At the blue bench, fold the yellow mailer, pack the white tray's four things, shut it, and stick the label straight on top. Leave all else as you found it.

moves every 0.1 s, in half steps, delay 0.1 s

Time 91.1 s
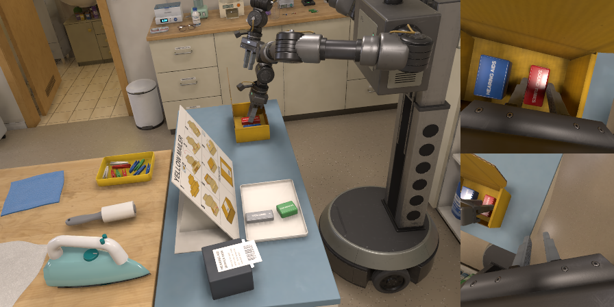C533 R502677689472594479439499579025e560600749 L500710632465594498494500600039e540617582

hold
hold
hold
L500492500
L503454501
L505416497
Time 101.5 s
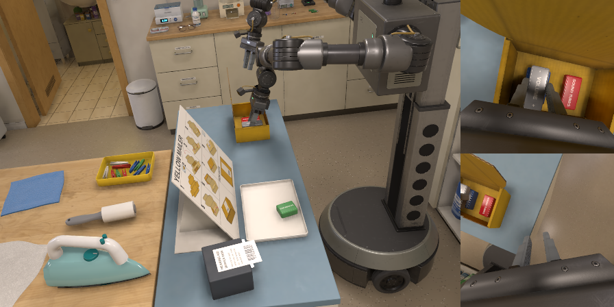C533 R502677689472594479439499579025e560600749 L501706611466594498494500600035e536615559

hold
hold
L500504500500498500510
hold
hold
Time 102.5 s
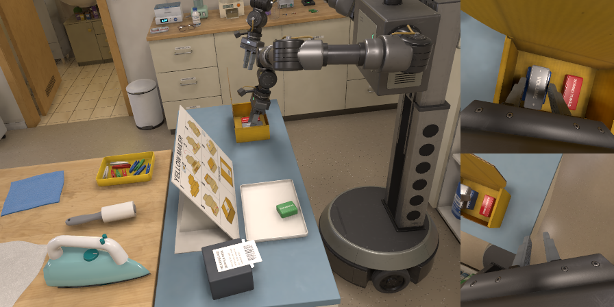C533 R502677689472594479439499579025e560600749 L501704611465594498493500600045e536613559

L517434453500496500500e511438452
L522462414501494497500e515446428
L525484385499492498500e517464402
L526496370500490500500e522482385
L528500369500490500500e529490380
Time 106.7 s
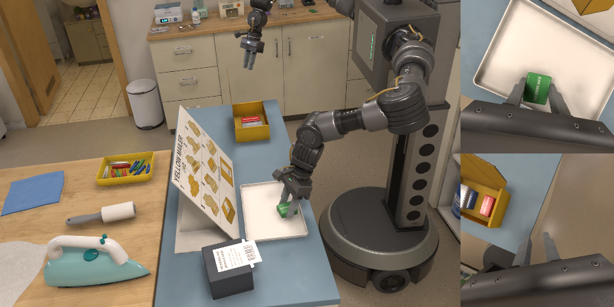C533 R502677689472594479439499579025e560600749 L524712487467594490469500595044e595619468

L500464500e506480498
L500444500
L501436502
L500456500
L500484500
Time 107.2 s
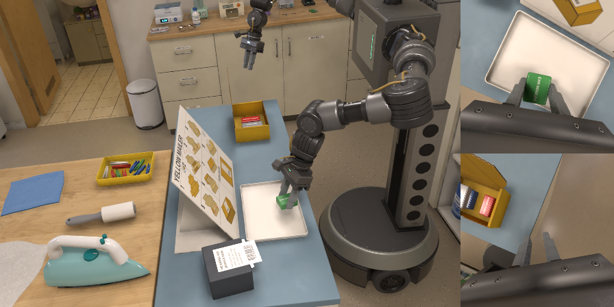C533 R502677689472594479439499579025e560600749 L523702487467594490470500595044e597615467

hold
hold
hold
hold
L492492553500502500500
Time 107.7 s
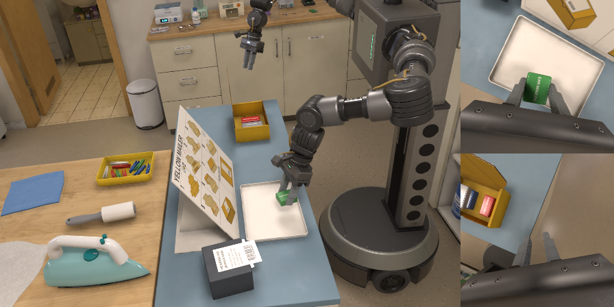C533 R502677689472594479439499579025e560600749 L523700487467594490469500595044e597614467

L484488606500506500500
L479486631499508498500e411472547
L479486634500506500500e404470559
L479486631500506500500e406470565
L481488628500508500500e407476574
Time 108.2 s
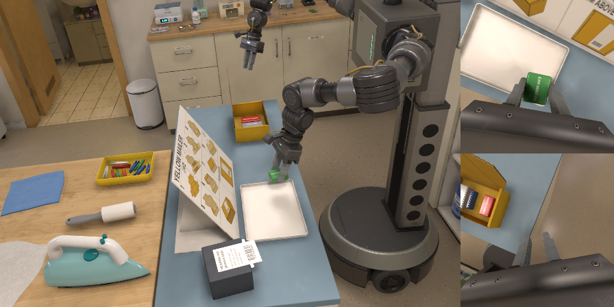C533 R502677689472594479439499579025e560600749 L519697515466594491474500597044e580609476

L481488628500508500500e408476585
L481490630502506499500e410482596
L481490630502506499500e419480599
L481490630500508500500
L480490629500508500500
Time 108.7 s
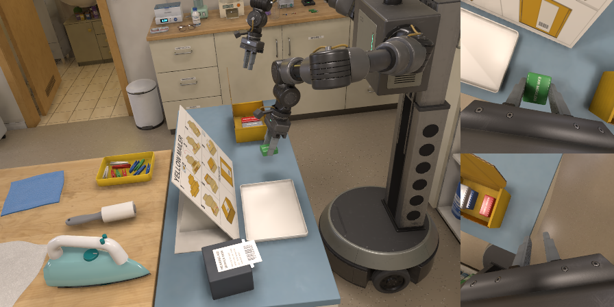C533 R502677689472594479439499579025e560600749 L514694549466594493480500598044e557603499

L482492625500506500500
L481492623501506502500
L481494623501506502500e461492615
L481498620500506500500
L481500620500506500500
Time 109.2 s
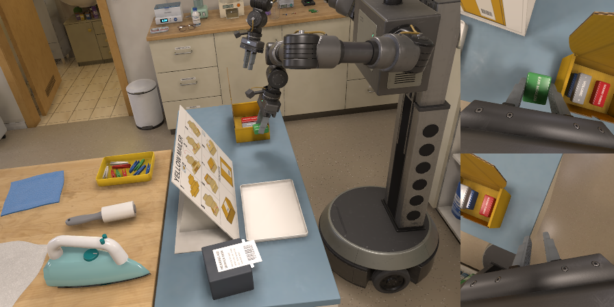C533 R502677689472594479439499579025e560600749 L508692582466594495486500599044e542601529

L481502620502506499500
L481500616501506502500
L480500614501506502500
L481500616501506502500
L483500615501506502500e510508613
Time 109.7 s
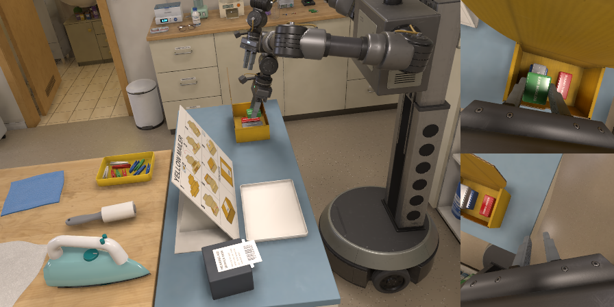C533 R502677689472594479439499579025e560600749 L503693614466594497491500600044e538604559

L484500609501506502500
L488500568
L495500525
hold
hold
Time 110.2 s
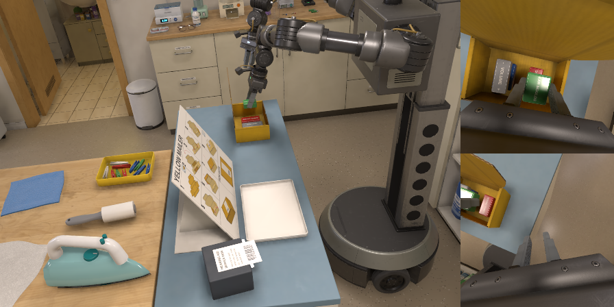C533 R502677689472594479439499579025e560600749 L500693632465594498494500600044e540606579

hold
L500526500
L500552500
L500562500
L499554498500500500500
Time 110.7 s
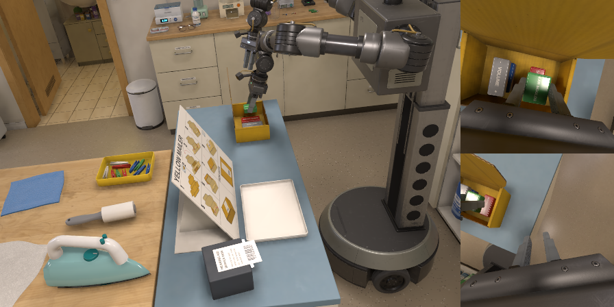C533 R502677689472594479439499579025e560600749 L500700632465594498494500600044e540610579

L502542499
L502530499
L501516502
hold
hold
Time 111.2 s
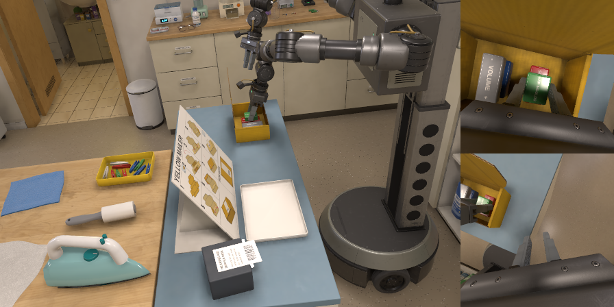C533 R502677689472594479439499579025e560600749 L500708632465594498494500600044e539617581

hold
R491488487500486500505 L500504500500500500510
R484476472502472499500 L500496500
R478468464502468499500 L502462499
R480468463502468499500 L503422498
R481468464502466499500 L507402496500502500500
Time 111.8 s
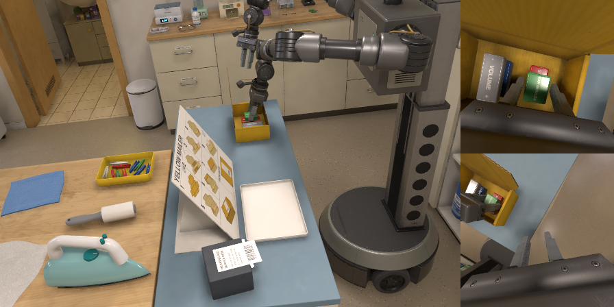C533 R499673684476594475427499568030e558597745 L500705632465594498494500600054e539615580

R481468464502464499500 L509400489499508498500
R478470464502464499500 L511414462499524498500e502426438
R476474463503464501500 L511426433499544498500
R476478463501466502500 L514436402499562498500
R476482463500466500500 L519442387499574498500
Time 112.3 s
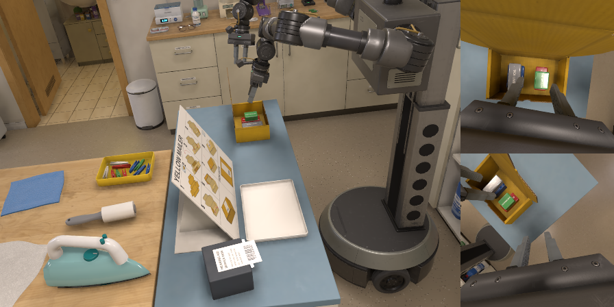C533 R494665676486595471409499541030e551592734 L503682625466594503511500599054e540596567

R476486468502468499500 L522444382499578498500
R477492472502470499500 L519446384499578498500
R475496476502472499500 L505452396498576497500
R472502476502470499500 L487462408498574497500
R468504473502468499500 L457474425499574498500
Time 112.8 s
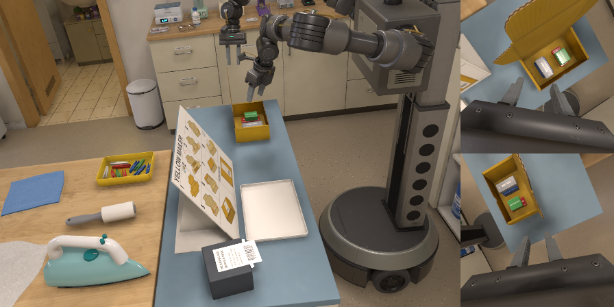C533 R487662667495595469401500513030e545589720 L507667595476594523572501570054e548587525

R469506475500470500500 L431482436499572498500e506492494
R480502484501482502500 L412488448499570498500e489486541
R493502497 L415494458497564499500e476494569
L447494478498540501500
L482496495498516501500
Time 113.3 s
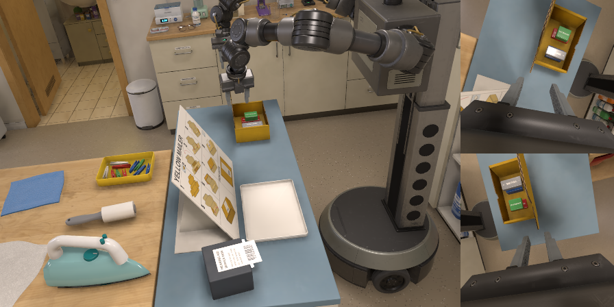C533 R481663662502595470400500493030e541588706 L489663579496595531599500513054e548585526

hold
hold
hold
hold
R499500503 L499500503
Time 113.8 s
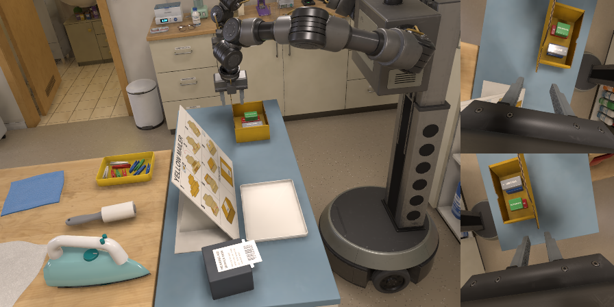C533 R481663662501595470400499494030e541588706 L487662578498595531600501506054e547585529

R499500503 L499502503
hold
hold
hold
hold
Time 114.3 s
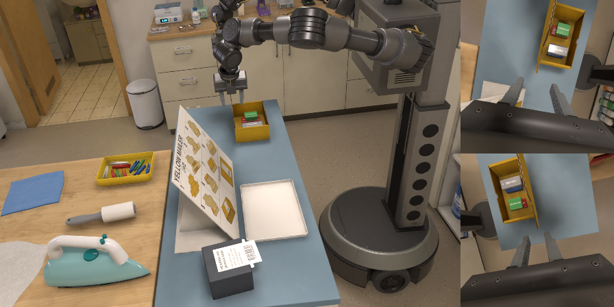C533 R481663662501595470400499494030e541588706 L487663578498595531600501506054e547586530

R497524495499500496500 L497522509501500497476
R493546490500498493500 L493544519501500494500
R493558486 L493558522
R496556483 L494558521
R503548486 L499548517500500500500
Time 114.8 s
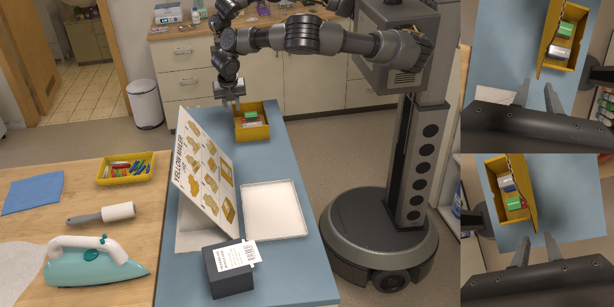C533 R480672660505595470400503493030e538594702 L486672581500595531600498506030e544591533

R504538488 L504536514
R504528492 L504526509
R500520493 L500520507
R501510497 L499512503
hold
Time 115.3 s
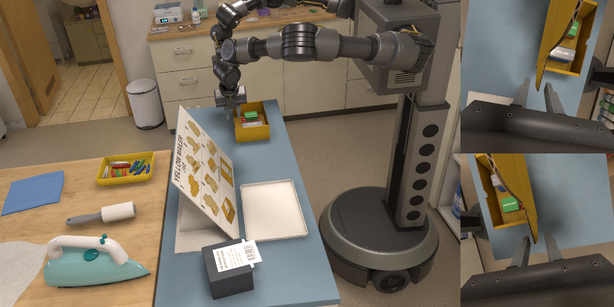C533 R481681657505595470400503493030e536600702 L486680585500595531600498506030e542597534

hold
R502498499
hold
hold
L499500498
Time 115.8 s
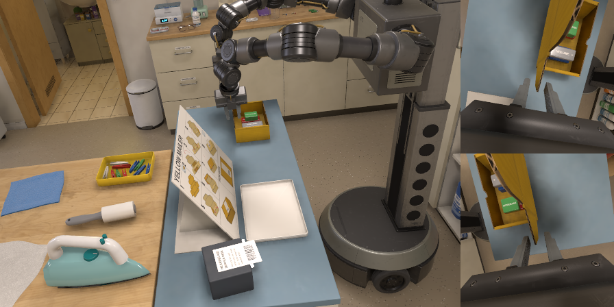C533 R481681657505595470400503493030e536600702 L486680585500595531600498506030e542597534

hold
R502500499
hold
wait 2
R500498500500500500470 L500500500500500500470
hold
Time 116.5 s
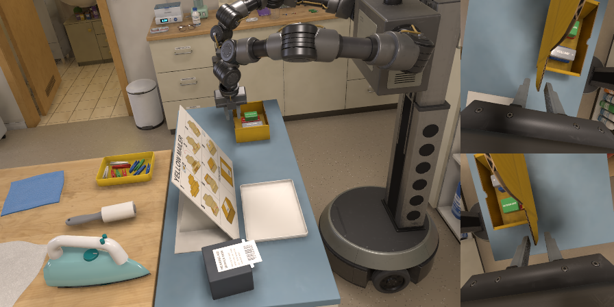C533 R481681657505595470400503493030e536600702 L486680584500595531600498506030e542597534

hold
R500500500
hold
hold
R504500499500512500500 L506498501500488500500
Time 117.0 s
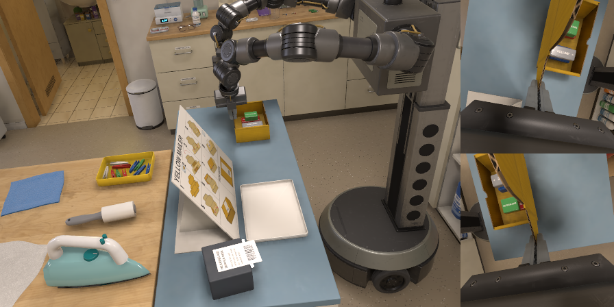C533 R481681657505595470400503493002e536600702 L486680584500595531600498506002e542597534

R513500498500530500500 L513498501500470500500
R522500497501546502500 L519498504498454501500
R528500496499554503500 L526500507499446503500
R529502493498560504500 L529500512501440504500
R529502490499564506500 L529500514501436504500
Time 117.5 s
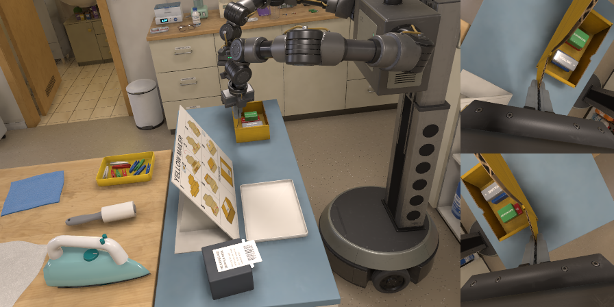C533 R485681657492595471404500528002e539601713 L490680585488595528591500540002e544598526

R532502486497566507500 L527502518502434506500
R529504483496566508500e506504516 L526504521503434508500
R528506481495566511500 L528504524504434509500
R528506477493566512500 L527506526505434511500e488494539
R528510477491564516500 L523508528506436516500
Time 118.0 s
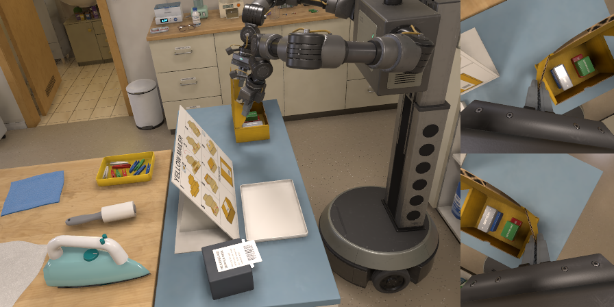C533 R493681653469593481437495578002e541603720 L497681590466593516552504585002e544599525

R523512477491560518500 L520510527508440519500
R522514478489552519500 L519514526509446521500
R517514479489546519500e486490442 L515514523510454522500e487490578
R518518483489536524500e488484438 L515516519507464524500e493476587
R518520491493524529500e488492438 L516520513504476528500e498480590
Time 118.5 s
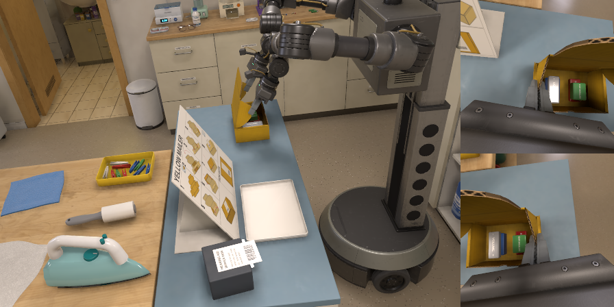C533 R498684647446584493483497599002e537603710 L502684596445584500503502600002e540598541

R517524496495512532500e488498438 L516522506502488532500e500490591
R513524498497506531500e490498430 L514524503499496532500e503494599
R512524499498502530500e491500417 L513524501497498531500e505502609
R511524502500500529500e494504401 L512524499497500531500e511516622
R508518502502500521500e497504413 L508518502497500521500e514518597
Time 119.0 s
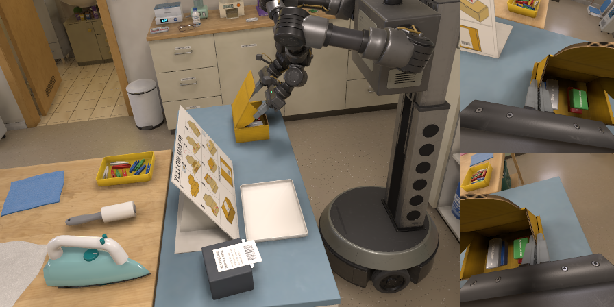C533 R502690647423564494492500600002e535602693 L506689597423564496495500600002e540595566

R503510501501500509500e501502454 L504508502499500510500e508510552
R500504500e500500486
hold
hold
R500502500502500499540
hold
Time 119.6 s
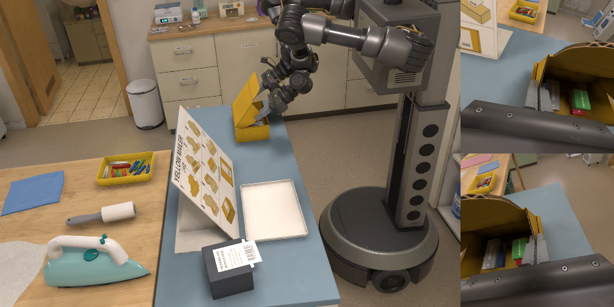C533 R503691647419558494492499600002e534603681 L506691598419558495494501600002e542598579

hold
hold
hold
hold
R508494502
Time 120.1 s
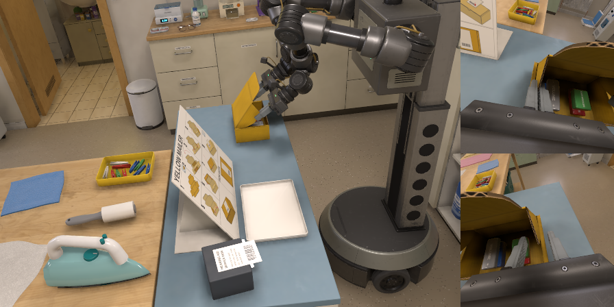C533 R503691647419559494492499600042e534603681 L506691598419558495495501600002e542598579

R523484502e510470457
R537476505e521446426
R544470509e527444415
R535468524502502492500e517450496
R513466549503502479500e506448625 L502500499500500500500
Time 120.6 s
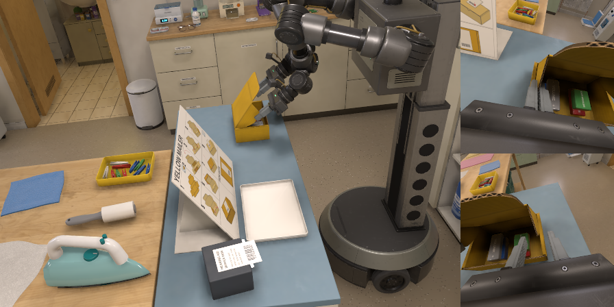C533 R510687648419559494491499600042e538594668 L506691598419558495495501600002e542598579

R495458558496508472500e513444686
R488444547478528471500
R488434525465550473500
R487432502460560469500
R487440487461560463500
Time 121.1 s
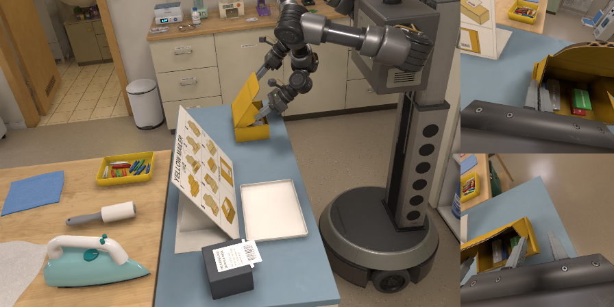C533 R510674659433575499513512598042e544579699 L506691598419558495495502600002e542598580

R485448477460560457500
R485454467457560454500
R483456453456560452500
R483460442458558451500
R483470435461552456500e485518481
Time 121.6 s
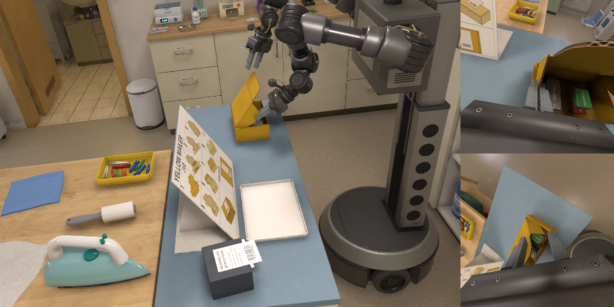C533 R506661652466594496569528567042e548574708 L507691598419558495495502600002e542598580

R482480430466546460500 L499502498
R479488425468544463500
R477498419471542467500
R476506420473538470500
R480514430476530475500
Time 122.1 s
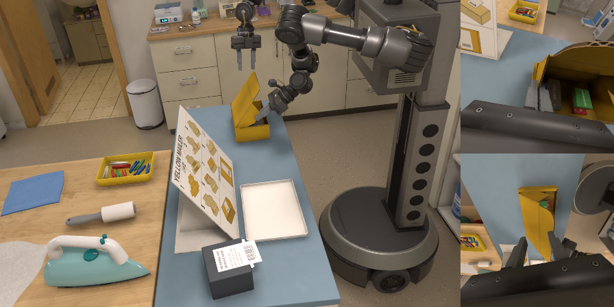C533 R501655633495596474597511523042e543581700 L507691598419558495495501600002e542598580

R487534458486518486500
R495544482494508494500
R498530497
hold
hold
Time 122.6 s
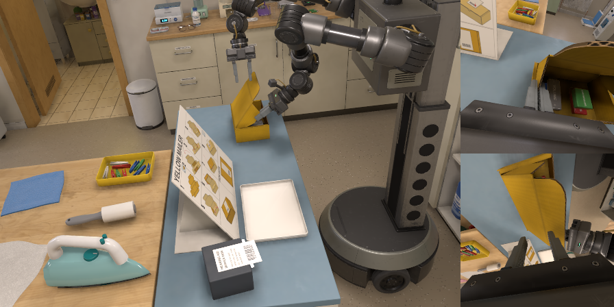C533 R498663622503593463600500507042e538591695 L507691598419558495495501600002e542598580

hold
R510506501
R520514501
R523516502499500503500
R522514500499500506500
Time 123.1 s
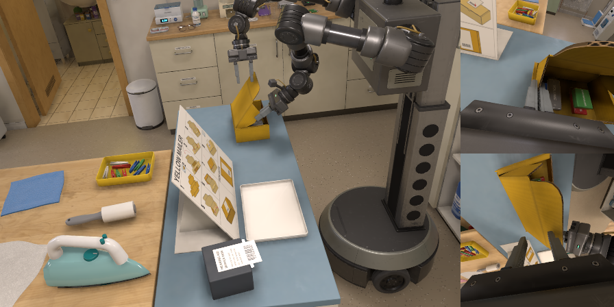C533 R500664623502593463600500507042e538592697 L507691598419558495495501600002e542598580

R520516501499500506500e503504522
R520522501499500506500
R518528502500500507500
R514534503500500507500
R507534503502498506500
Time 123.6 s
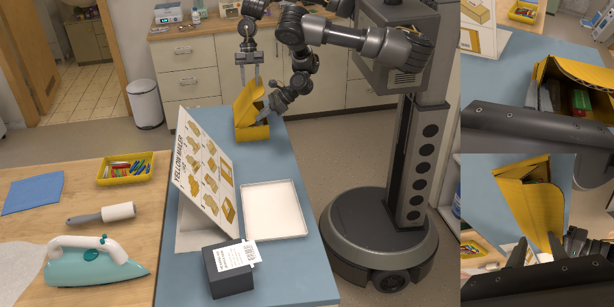C533 R505668623496592462600506506042e538594703 L507691598418558496495501600002e542598580

R501532502502498506500
R496528501502500506500
R494526502501500504500
R494522502501500504500
R494518502
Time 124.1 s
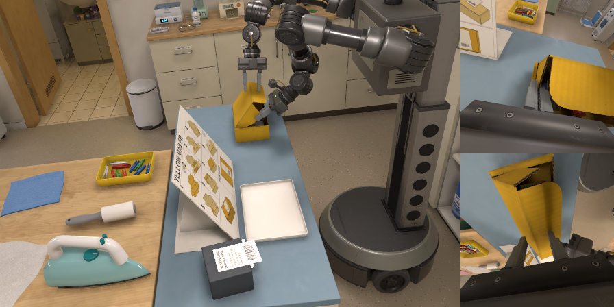C533 R505674623492592462599512507042e537598704 L506691598419558496495501600002e542598579

R499510503501500494500
R507504503501500487500
R508498502502500484500
R508496502503500483500
R504498499502500489500
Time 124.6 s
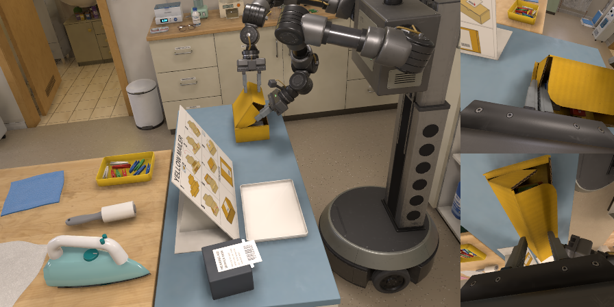C533 R506675623498592462600505507042e537599703 L506691598419558496495501600002e542598579

hold
R500502500
hold
L500498500500500500511
hold
R503504501 L503498501
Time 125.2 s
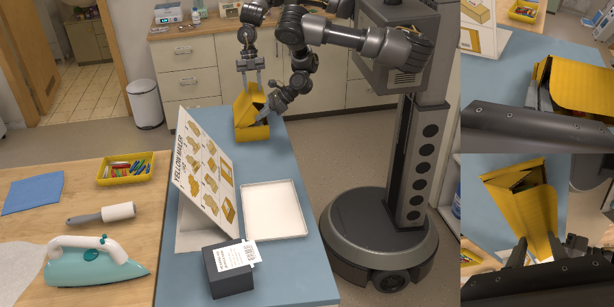C533 R506674623502593463600500507042e537599702 L506691598419558496495501600002e542598579

L516490502
L530480502e520472542
R501502502 L542472498e533458560
R503502501 L546470489499500498500e529458543
R503504501 L530466466499498484500
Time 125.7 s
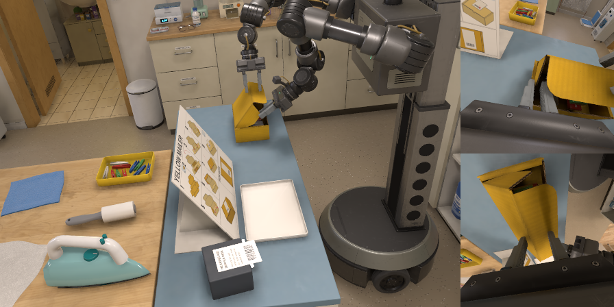C533 R507675623502593463600500507042e537599702 L512687598419558496495501600013e546593586

R504506499 L508464444503498472500e483434336
R503508498 L477470443514496467500e480456268
R505510497 L453478454526492466500e497486257
R508510497 L439480466533490466500e517508287
R510512501 L426478472536490464500
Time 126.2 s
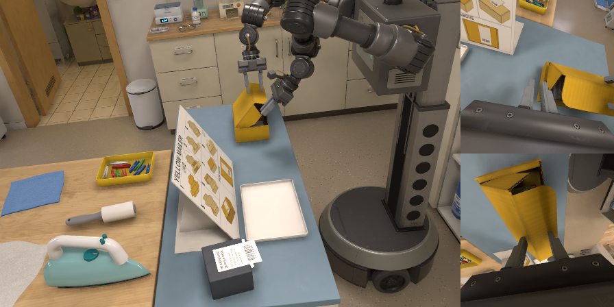C533 R508676623502593463600500507043e537599703 L512679587434575499491494599013e545582549

R511512502 L417480476537492461500
R511514502 L414492497527500465500
R510514501 L414508526516508473500
R508514502 L419526556503516479500
R505512504 L425534571494520484500e460532599
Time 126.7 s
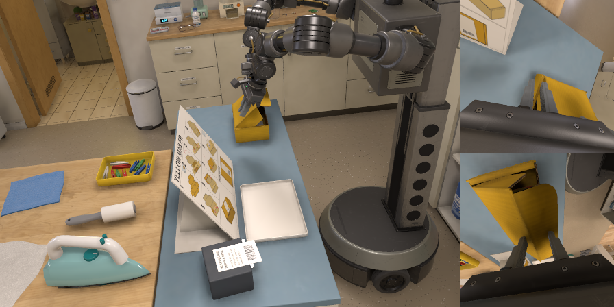C533 R511679623502593463600500506043e536601704 L491677584460590517482474595013e547589524

R502508503 L438540580491520489500e463532618
L453542581492518491500e471536623
R501502502 L473546590492514491500
L488546590490510492500
L497532564
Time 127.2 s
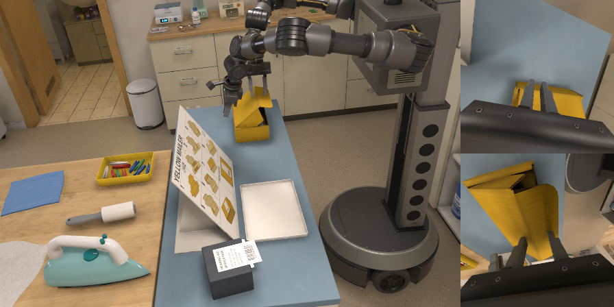C533 R512680623502593463600500507043e536602704 L477687605474595517495481598013e539599554

L499512524
hold
L499498496500500500500
hold
hold
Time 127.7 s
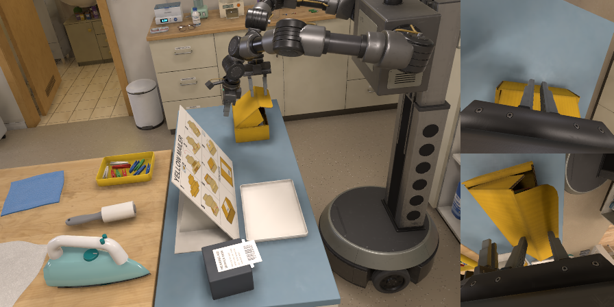C533 R512680623502593463600500507042e536602704 L477691613477596514497484599013e538603565

hold
hold
L501530502499502498540
L504556502499502496540
R497502499 L508560502500502493540
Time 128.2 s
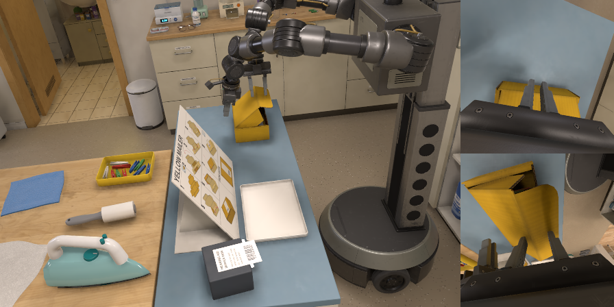C533 R512680623502593463600500507042e536602704 L477693613477596514497485599013e538604566

L509542499502500492540
L516522499501500494540
R499502498501502504500 L519508499499500496540
R499508498498502518500 L513500501501500497532
R499514498497500531500e504500521
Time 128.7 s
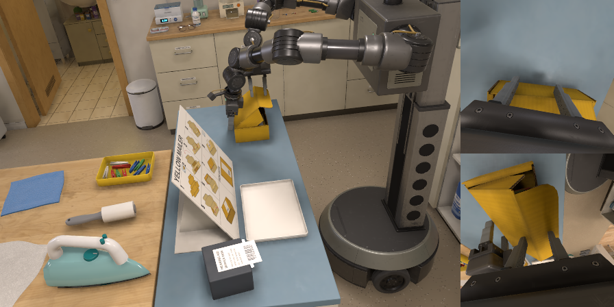C533 R511680623501593463600501506043e536602704 L480703613483597515497485599077e537611566

R498520501498500537500
R496520501498500537500
R493522500498500530500
R488522501499500520500
R486522500
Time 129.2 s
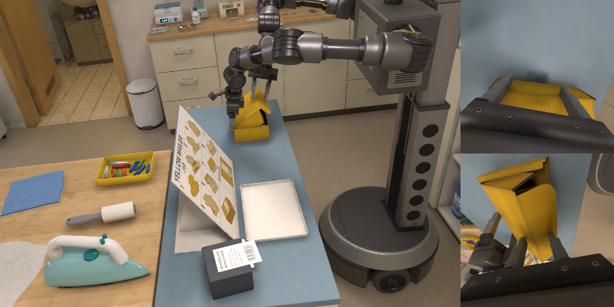C533 R511684623475588461595530506043e537604708 L481703614483597515497484599095e537611566

R486520500501500502500
R487520499501500502500
R493518500501500504500
R496516501499500510500
R498516501500500514500
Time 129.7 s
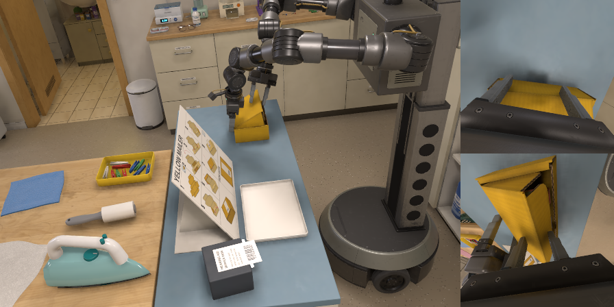C533 R509689623471587461594534506043e536608708 L480703614483597515497484599095e537611566

R500516500499500517500
R503514501499500517500
hold
R500504500501500504500
hold
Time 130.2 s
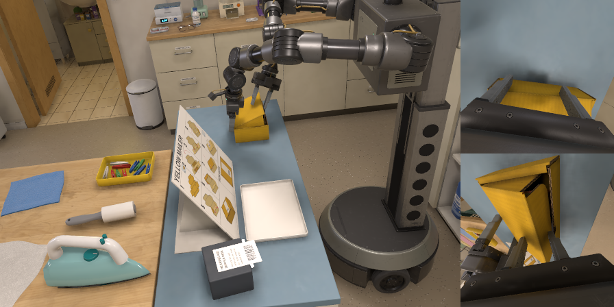C533 R510692623461583460589545506043e536611709 L480703614483597515497484599095e537611566

hold
R497504499501500483500
R498508501501500466500e499492491
R500510500503500457500
R503514501505500453500
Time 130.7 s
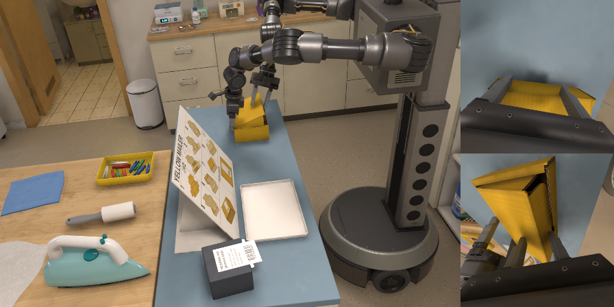C533 R510692623470587460594535506044e536610708 L480703614483597515497484599095e537611566

R503516501503500455500
R503518501502500460500
R507518500502500470500
R510520501501500483500
R512520499
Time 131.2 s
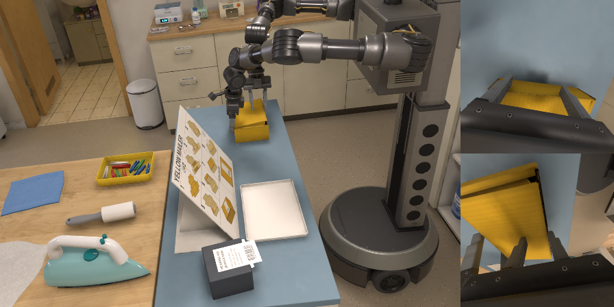C533 R511695623502593463600500506043e535612703 L481703614483597515497484599095e537611566

R510516501501500497500
hold
hold
hold
R503480505 L496460493500500500460
